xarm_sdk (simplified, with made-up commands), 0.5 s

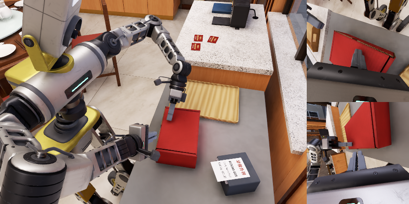R 322 69 951, 10 83 -55, 21 -56 -80, 4. L 322 215 903, 3 -63 -77, -30 73 -61, 0. Base. Camera 579 -376 1600, -36 64 -69, 89 46 -4
right.set_servo_cartesian([321.6, 68.9, 951.0, -124.7, -13.3, 2.3])
right.set_gripper_position(31)
left.set_servo_cartesian([321.7, 215.2, 903.0, -141.7, -9.7, -165.1])
left.set_gripper_position(0)
base.move(0.0, 0.0, 0.0)

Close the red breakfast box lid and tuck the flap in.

right.set_servo_cartesian([427.4, 32.8, 924.2, -113.5, -0.2, -8.5])
right.set_gripper_position(313)
left.set_servo_cartesian([333.5, 223.7, 925.6, -141.9, -9.8, -165.1])
base.move(-0.3, 0.0, 0.0)
